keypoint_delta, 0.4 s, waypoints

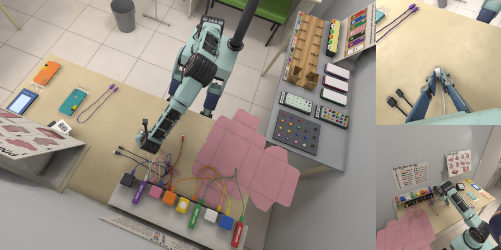R -131 1080 380, -23 86 45, 90 1 44, 15. Base. Camera 1105, 9 92 38, 100 -10 0

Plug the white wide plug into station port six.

R535437503483502473448501472 B500500500
